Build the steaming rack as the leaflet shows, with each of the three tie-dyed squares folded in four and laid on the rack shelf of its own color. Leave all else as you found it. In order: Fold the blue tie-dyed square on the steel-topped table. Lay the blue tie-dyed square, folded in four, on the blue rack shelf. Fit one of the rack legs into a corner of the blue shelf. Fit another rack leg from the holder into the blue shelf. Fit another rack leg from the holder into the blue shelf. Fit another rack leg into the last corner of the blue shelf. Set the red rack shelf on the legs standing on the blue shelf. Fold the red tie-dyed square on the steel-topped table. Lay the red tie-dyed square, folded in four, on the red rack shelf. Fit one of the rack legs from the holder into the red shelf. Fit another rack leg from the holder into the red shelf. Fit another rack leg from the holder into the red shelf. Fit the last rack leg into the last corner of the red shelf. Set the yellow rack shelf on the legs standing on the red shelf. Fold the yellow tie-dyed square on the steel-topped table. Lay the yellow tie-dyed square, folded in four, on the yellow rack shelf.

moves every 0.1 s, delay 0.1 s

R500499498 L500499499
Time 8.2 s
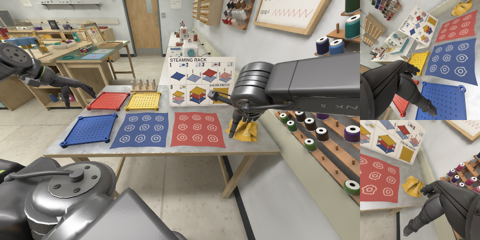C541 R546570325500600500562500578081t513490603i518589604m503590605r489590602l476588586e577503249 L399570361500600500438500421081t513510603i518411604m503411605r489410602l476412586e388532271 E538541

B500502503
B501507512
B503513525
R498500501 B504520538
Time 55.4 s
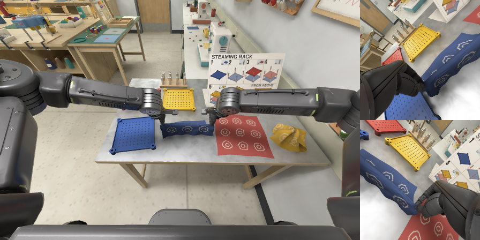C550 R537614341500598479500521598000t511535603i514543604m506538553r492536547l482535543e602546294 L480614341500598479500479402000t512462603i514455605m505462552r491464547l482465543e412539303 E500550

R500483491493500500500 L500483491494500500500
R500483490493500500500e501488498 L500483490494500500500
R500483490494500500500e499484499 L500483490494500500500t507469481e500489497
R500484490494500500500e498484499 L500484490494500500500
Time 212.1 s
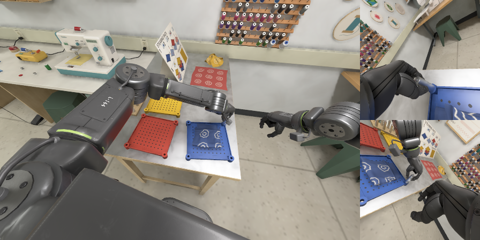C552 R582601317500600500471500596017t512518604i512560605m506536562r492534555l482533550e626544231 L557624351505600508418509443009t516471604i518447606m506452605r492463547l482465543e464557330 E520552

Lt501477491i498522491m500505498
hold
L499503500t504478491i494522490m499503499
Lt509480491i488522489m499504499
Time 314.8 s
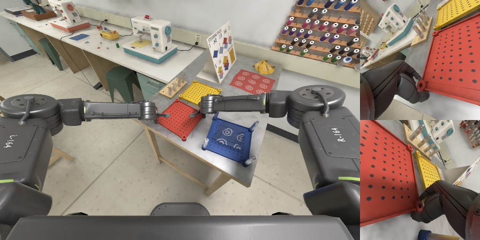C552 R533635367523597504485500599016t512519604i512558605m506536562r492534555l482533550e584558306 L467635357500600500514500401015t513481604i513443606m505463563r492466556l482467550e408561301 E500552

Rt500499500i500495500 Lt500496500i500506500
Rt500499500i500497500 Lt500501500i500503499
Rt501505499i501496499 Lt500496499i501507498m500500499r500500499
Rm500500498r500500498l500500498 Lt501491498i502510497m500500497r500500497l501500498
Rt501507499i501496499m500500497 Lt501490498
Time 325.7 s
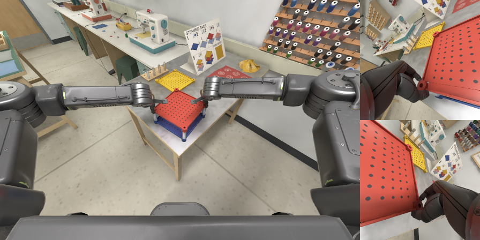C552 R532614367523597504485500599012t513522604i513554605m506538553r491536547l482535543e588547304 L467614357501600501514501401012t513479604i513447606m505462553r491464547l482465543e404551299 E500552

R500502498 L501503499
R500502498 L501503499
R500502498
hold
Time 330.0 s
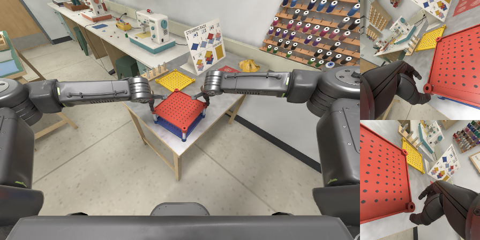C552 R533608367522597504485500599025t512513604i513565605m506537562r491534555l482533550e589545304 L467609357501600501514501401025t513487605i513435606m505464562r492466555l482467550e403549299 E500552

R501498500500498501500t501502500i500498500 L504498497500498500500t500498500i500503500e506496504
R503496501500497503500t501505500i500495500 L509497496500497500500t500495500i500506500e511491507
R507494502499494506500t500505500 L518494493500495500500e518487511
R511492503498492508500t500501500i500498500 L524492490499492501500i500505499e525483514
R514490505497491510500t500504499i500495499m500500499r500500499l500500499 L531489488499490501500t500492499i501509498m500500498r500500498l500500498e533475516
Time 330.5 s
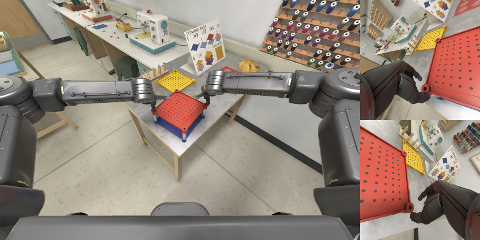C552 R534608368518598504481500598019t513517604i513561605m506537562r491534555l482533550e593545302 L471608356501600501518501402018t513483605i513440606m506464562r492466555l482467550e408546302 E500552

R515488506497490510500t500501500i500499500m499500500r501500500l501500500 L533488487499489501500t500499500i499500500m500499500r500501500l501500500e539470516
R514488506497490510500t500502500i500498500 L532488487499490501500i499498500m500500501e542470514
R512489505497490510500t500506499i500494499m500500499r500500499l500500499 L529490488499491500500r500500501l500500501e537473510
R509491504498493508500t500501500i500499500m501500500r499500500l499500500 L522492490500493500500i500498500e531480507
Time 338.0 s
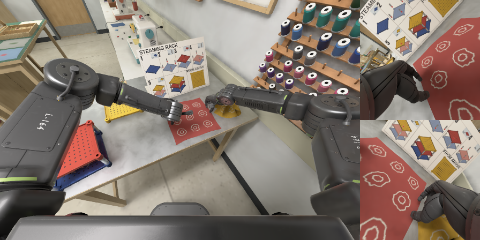C552 R541634375500600499464501593017t513519604i513560605m505536562r492534555l482533550e594560300 L487633354500600500536500407017t513481605i513440605m506464563r492466556l482467550e436546312 E500552

R499506499 Le498511500
R499502499
L499500499
hold
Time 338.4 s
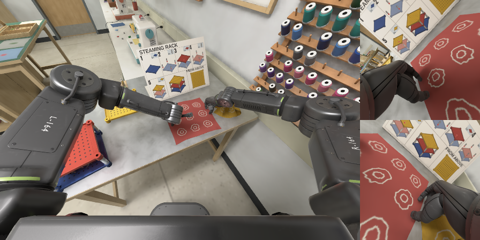C552 R541636375500600500464501593017t513519604i513560605m505536562r492534555l482533550e593562300 L487636354500600500536500407017t513481605i513440605m506464563r492466556l482467550e436549312 E500552

hold
R499500499 L499500499
R499502499 L499502499
R499504499 L499504499
R500505499 L500505499
R500505499 L500505499
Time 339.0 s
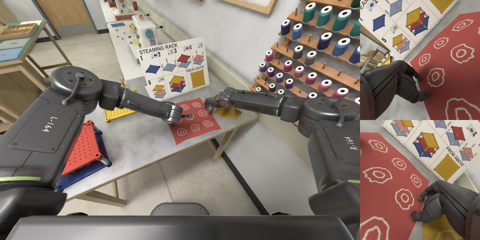C552 R541637376500600500464500593017t513519604i513560605m505536562r492534555l482533550e593563300 L487637354500600500536500407017t513481605i513440605m506464563r492466556l482467550e436550312 E500552

R500506499 L500505499500499500500
R500506499t500499500 Lt500501500
R500505499
hold
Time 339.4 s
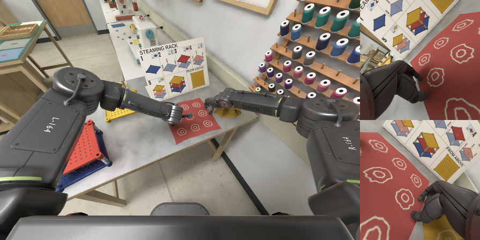C552 R541637376500600500464500593017t512519604i513560605m505536562r492534555l482533550e592563301 L488637355500600500536500407017t512481604i512440605m506464563r492466556l482467550e436551313 E500552

Ri499500501
Rt501500500
Rt501505499i501496499m500500499r500500499 Lt500501501
Rt501510498i501491498m500500497r500500497l500500498 Lt500502501
Rt501507499i501494499
Rt500504500m500500497
Rt500500501i500501501m500500497r500500498l500500498
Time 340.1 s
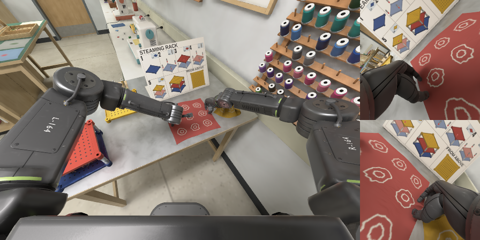C552 R541637376500600500464500593008t513525603i513554604m505536560r492534553l482533548e592563301 L488637355500600500536500407017t512481604i512440605m506464563r492466556l482467550e436551313 E500552

Rt500499501
Rm500500499r500501499 Lt501502501
Rt500501500i500499500m500500501r500501500 Lt501498500i500502500
Rt500505499i500495499 Lt500495500i500504500
Rt500510497i501490497m500501499r500501499l500501499 L499504499i500505500
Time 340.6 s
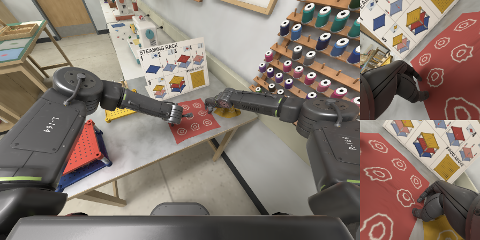C552 R541637376500600500464500593007t513526604i513554604m506536557r492534551l482533547e592563301 L488637355500600500536500407016t512481605i512440605m506464563r492466556l482467550e436551313 E500552

Rt501510497i502490497m500500497r500500498l501501498 Lt500495500
Ri501493498r500500498 Lt501494500i501505500
R500503500t500504499m500500498r500500498l500501498 Li501505500
R500504499i500497500m500500498r500500498 Lt501494499i501505500
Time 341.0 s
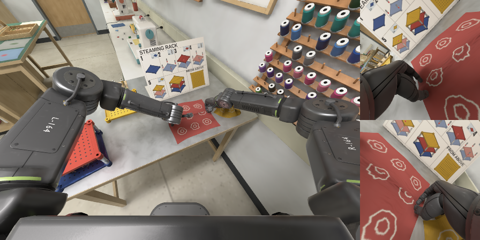C552 R541638376500600500464500593000t514533601i514546602m506537556r492535550l482534545e592563301 L488637355500600500536500407012t512479605i513444605m506464563r492466556l482467550e436551313 E500552

Rt500504499i500496499m500501498 Lt500493499i500505500
Rt501505499i501496499r500501498l500501499 Li500505500
R500505499i501495499m500501499 Lt500495500i500505500
Rl500500499 Lt500496500i500505500
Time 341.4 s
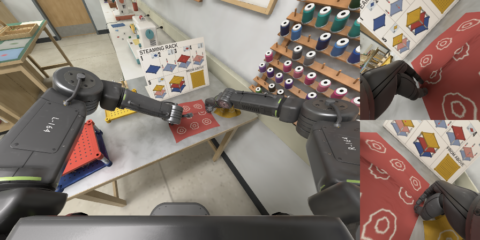C552 R541638376500600500464500593000t513533602i514546603m506537553r492535548l482535544e592563301 L488637355500600500536500407003t512473604i513450606m506464563r492466556l482467550e436551313 E500552

Rt500506499 Lt500496500i501506500
R500505499 L499505499t500495500i501506499
Rt500507498i500494498 Li501507498
R500505499i501494498 Lt500495500i501507498
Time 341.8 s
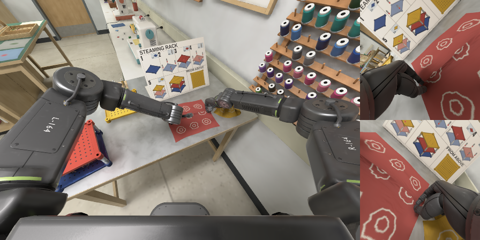C552 R541638376500600500464500593000t514533602i514546603m506538553r492536547l482535543e592563301 L487637355500600501536501407000t512468604i514454606m506464563r492466556l482467550e436551313 E500552

R500504499 Lt500494500i500502500
Lt501495498i501507498m500500499
R500505499 Lt501488496i502514495m500500498r500500498l500500498
L499504499t502483493i504519492m500500497l501500498
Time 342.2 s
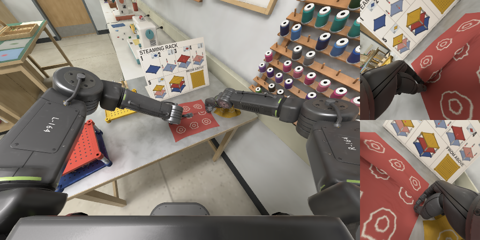C552 R541638376500600500464500593000t513534602i514546603m506538553r492536547l482535543e592563301 L487637355500600500536500407000t512466605i513454606m506464563r492466556l482467550e436551313 E500552

L499504499i503517493m500500497r500500497
Lm500500497l501499498
Lm500500497r500500498
R500504499 L499505500r500500498l500500498
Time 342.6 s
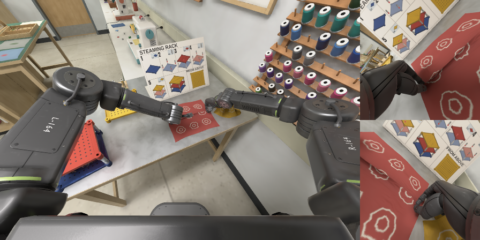C552 R541638376500600500464500593000t514534602i514546603m506538553r492536547l482535543e592563301 L487637355500600500536500407000t513466605i515456606m506464557r492466552l483466547e436551313 E500552

Lm500500497r500500498l500500498
R500505499 Lr500500498
L499504499m500500497r500500498l500500498
Lr500500498
Lm500499498l500499498
Lr500499498
L499505500
Ll500499499
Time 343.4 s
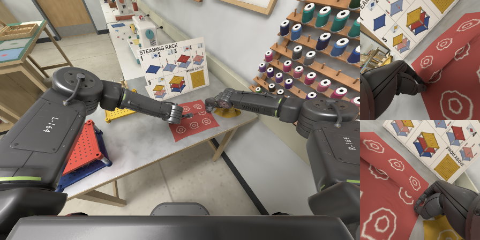C552 R541638376500600500464500593000t514534602i514546603m506538553r492536547l482535543e592563301 L487637355500600500536500407000t513466605i515456606m506463553r492466547l482465543e436551313 E500552

Lr499499499
hold
L500504500r499499500
Lr500499500
hold
R500504499
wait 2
R500503499 L499503499t501484494
R500501499t500506498i500495498 L499501499t501485495i502516494
R500498499 L499499500
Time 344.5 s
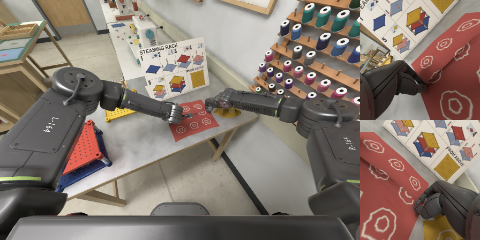C552 R541638376500600500464500593000t514534602i514546603m506538553r492536547l482535543e592563301 L487637355500600500536500407000t513466605i515456606m506463553r492464547l482465542e436551313 E500552

R500495499t500505499 L500496500t501486495i502515494
R500491499i501495499 L500492499
R499488499500501500500 L500489499
R499487498 L500488499
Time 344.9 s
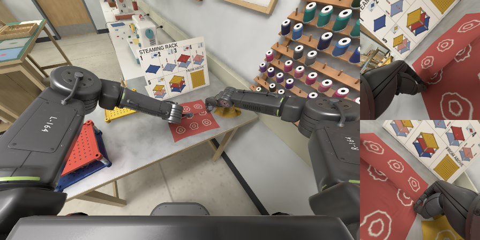C552 R541636375500600500464501593000t513534603i514546604m506538553r492536547l482535543e593562300 L487635354500600500536500407000t512466605i514455606m506463553r492464547l482465542e436550312 E500552

R499488498t501506498i501494498 L500489499500501500500
R499489499 L500490499
R499490499t500506498 L499491499
R499492499 L499492500
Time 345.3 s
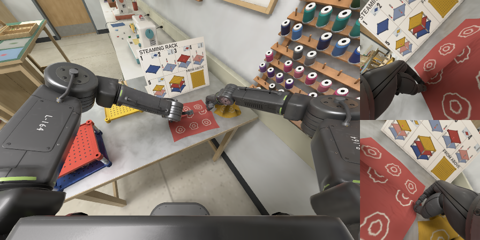C552 R541632375500600499464501593000t513534603i514546604m506538553r492536547l482535543e594561300 L488632354500600500536500407000t512466605i514455606m506463553r492464547l482465542e435548312 E500552

R499494499
L500497499
R500498499
hold
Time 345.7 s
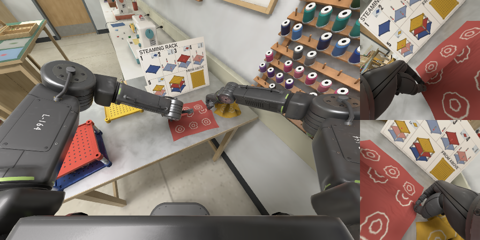C552 R541630375500600499464501593000t513534603i514546604m506538553r492536547l482535543e594560300 L488630355500600500536500407000t512466605i514455606m506463553r492464547l482465542e434547312 E500552

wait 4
R499497498 L499496499
R499493498 L499493499
R499487498 L499487499
R499482499 L500483499e499488499
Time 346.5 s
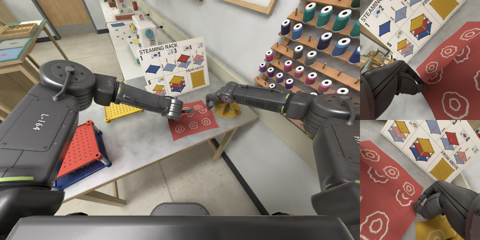C552 R541629375500600499464501593000t513534603i514546604m506538553r492536547l482535543e595559299 L488629354500600500536500407000t512466605i514455606m506463553r492464547l482465542e434546312 E500552

R499478499 L500479500e500486499
R499476498 L500477500500499500500e498485498
R499476498 L499476499e498486498
R499475498501499500500 L499475499
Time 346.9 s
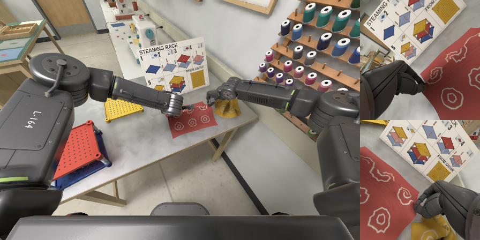C552 R541623375500600499464501593000t513534603i514546604m506538553r492536547l482535543e596556299 L488623355500600500536500407000t512466605i514455606m506463553r492464547l482465542e433542311 E500552

R499474497501500500500 L499474500500501500500
R499473497500502500500 L498473500500502500500
R498472496500503500500e501485499 L497472501500503500500e495480495
R498472496500503500500 L496473501500503500500e497473493
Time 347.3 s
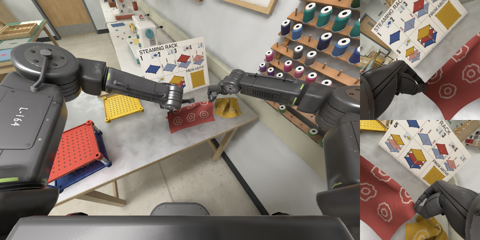C552 R541615375500600500465500594000t513534603i514546604m506538553r492536547l482535543e598553298 L488614355500600500535500406000t512466605i514455606m506463553r492464547l482465542e431536310 E500552

R497475494500503500500 L495475501500503500500e497475493
R497479494500503500500 L494479501500503500500e494483494
R496483493500505500500 L493484502500505500500e491490495
R496487492500507500500 L492488503500507500500
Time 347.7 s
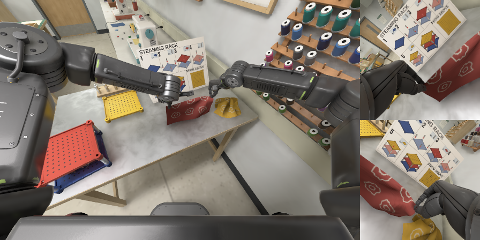C552 R540606373500600500468500595000t513534603i514546604m506538553r492536547l482535543e599548297 L486606356500600500532500405000t512466605i514455606m506463553r492464547l482465542e430528308 E500552

R494490489500508500500 L491491504500508500500
R494493488500508500500 L489492505500509500500e484503496
R493495487499508500500 L489494505500509500500e482505496
R493497487499509500500 L489496505500509500500
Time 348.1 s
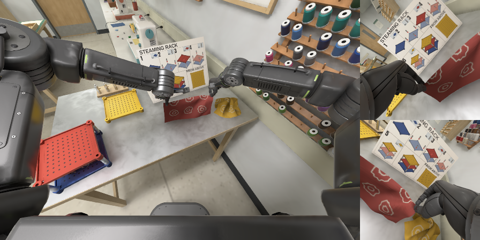C552 R539602371500600501477499597000t513534603i514545604m506538553r492536547l482535543e599546297 L484603357500600500524500403000t512466605i514455606m506463553r492464547l482465542e425527306 E500552

R493498487500509500500 L490498505500508499500
R493498488500509500500 L490499505500508499500
R493498488500509500500 L491499505500508500500
R493499488500508500500 L492499505501509500500
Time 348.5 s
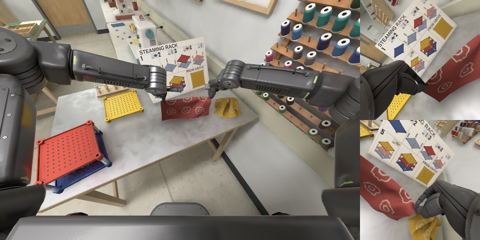C552 R536602366500600500487500599000t513534603i514545604m506538553r492536547l482535543e599545297 L480602359500600500513500401000t512466605i514455606m506463553r492464547l482465542e420528305 E500552

R494499488500508500500 L492499504501508500500
R494499489500507500500 L493499504501507500500
R495499492500506500500 L494499503500506500500
R496500494
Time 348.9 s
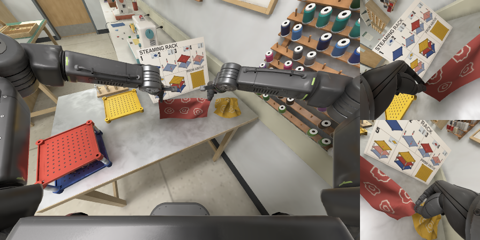C552 R534602363500600500497500600000t512534603i514545604m506538553r492536547l482535543e598545298 L478602361500600500504500400000t512466605i514455606m506463553r492464547l482465542e416529303 E500552

L498500500
R499500497500501499500 L499500499500501500500
hold
hold
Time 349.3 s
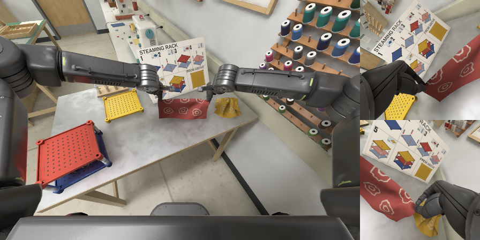C552 R533602362500600500500500600000t512534603i514545604m506538553r492536547l482535543e598545298 L477602362500600500500500400000t512466605i514455606m506463553r492464547l482465542e415529303 E500552

hold
L500499499
hold
hold
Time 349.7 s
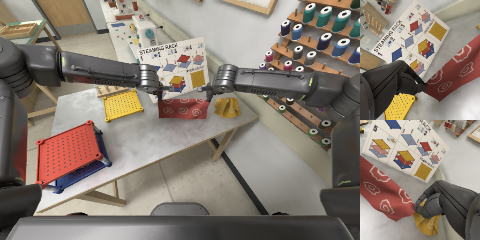C552 R533602362500600500500500600000t512534603i514545604m506538553r492536547l482535543e598545298 L477602362500600500500500400000t512466605i514455606m506463553r492464547l482465542e415529303 E500552

hold
B500500502
B501498511
B501495525
B502491541
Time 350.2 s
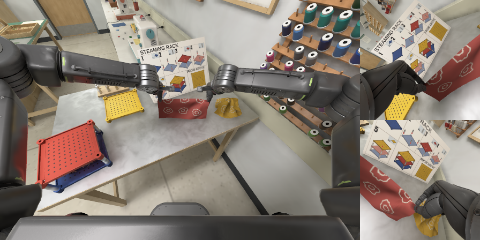C552 R533602362500600500500500600000t512534603i514545604m506538553r492536547l482535543e597545298 L477602362500600500500500400000t512466605i514455606m506463553r492464547l482465542e415529303 E500552

B503489554
B504487563
B504486569
B505486571
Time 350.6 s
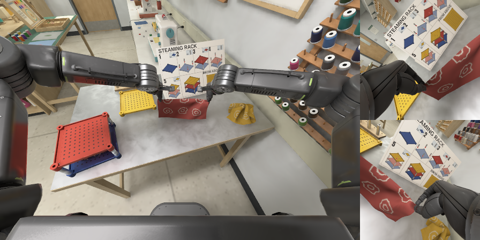C552 R533602362500600500500500600000t512534603i514545604m506538553r492536547l482535543e597545298 L477602362500600500500500400000t512466605i514455606m506463553r492464547l482465542e415529303 E500552

R500499499 B505487568
B504488561
B503489552
B502492539
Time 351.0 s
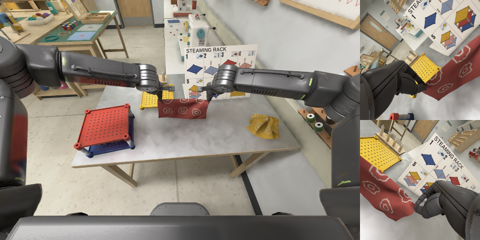C552 R533602362500600500500500600000t512534603i514545604m506538553r492536547l482535543e597545298 L477602362500600500500500400000t512466605i514455606m506463553r492464547l482465542e415529303 E500552

B501496523
hold
hold
hold
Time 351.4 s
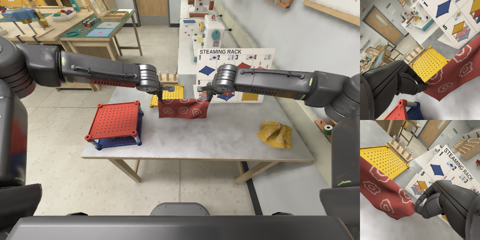C552 R533602362500600500500500600000t512534603i514545604m506538553r492536547l482535543e597545298 L477602362500600500500500400000t512466605i514455606m506463553r492464547l482465542e415529303 E500552

hold
hold
hold
hold
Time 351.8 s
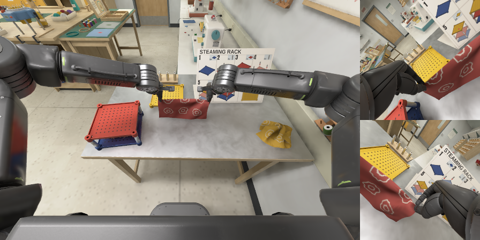C552 R533602362500600500500500600000t512534603i514545604m506538553r492536547l482535543e597545298 L477602362500600500500500400000t512466605i514455606m506463553r492464547l482465542e415529303 E500552

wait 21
R500501498 L500501498
R500504497 L500504497
R499508495 L500508495
R499511493 L500511492
R499513491 L500513490
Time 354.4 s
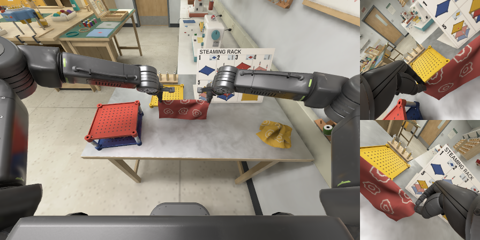C552 R533603361500600500500500600000t512534603i514545604m506538553r492536547l482535543e598546298 L477603361500600500500500400000t512466605i514455606m506463553r492464547l482465542e415530303 E500552

R499513489501500500500 L500514488501500500500
R500513488 L500514487502500500500
R500513486502500500500 L500513486
R500513485 L499512485502500500500
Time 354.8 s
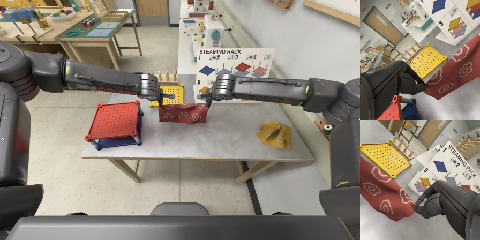C552 R533608357500600501500499600000t512534603i514545604m506538553r492536547l482535543e599549297 L477608358500600501500501400000t512466605i514455606m506463553r492464547l482465542e414533303 E500552

R500512484502500500500 L499512484502500500500
R500512483 L500512483502500500500
R500512482502500500500 L500512482502500500500e500505501
R500511482 L500511482
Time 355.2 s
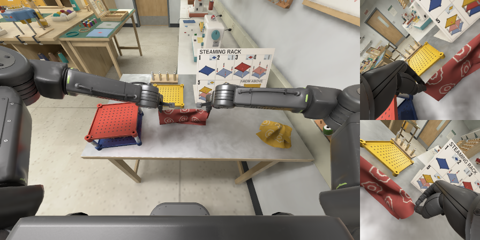C552 R533612353500600503500497600000t512534603i514545604m506538553r492536547l482535543e600551296 L477612353500600503500503400000t512466605i514455606m506463553r492464547l482465542e413535303 E500552

R500511482502500500500 L500511482502500500500
R500511483 L500511483
R499512483502500500500e504506497 L500512483502500500500
R500512483502500500500e501506498 L499512483
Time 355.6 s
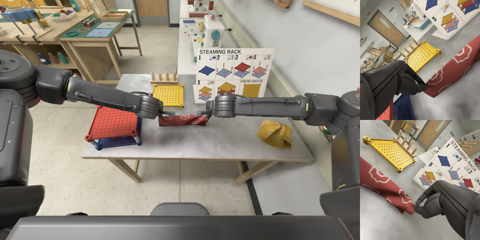C552 R533616348500600505500495600000t512534603i514545604m506538553r492536547l482535543e602554295 L477616348500600506500506400000t512466605i514455606m506463553r492464547l482465542e412537304 E500552

R500512483502500500500 L499512484502500500500
R500512484502500500500 L499512484502500500500
R500513484502500500500 L500513484503500500500
R499513484503500500500 L500513484503500500500
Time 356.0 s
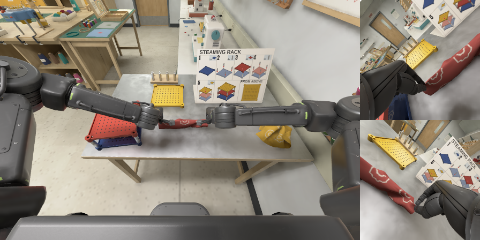C552 R533621342500600508500492600000t512534603i514545604m506538553r492536547l482535543e603556294 L477621342500600508500508400000t512466605i514455606m506463553r492464547l482465542e412540304 E500552

R500513485503500500500 L500513484
R499513484503500500500 L500513484502500500500
R500513484503500500500 L500513484503500500500
R500513484 L500513484503500500500e502512502
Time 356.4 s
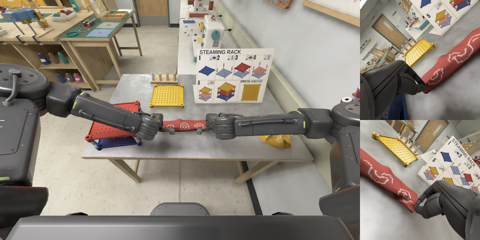C552 R533626337500599511500489599000t512534603i514545604m506538553r492536547l482535543e604560293 L477625337500599511500511401000t512466605i514455606m506463553r492464547l482465542e412545304 E500552

R500513484502500500500e500509498 L500513484503500500500e503510501
R500512484503500500500e500507499 L500512484503500500500
R499512484e501509498 L500512484
R499512484502500500500e500510498 L500512484502500500500
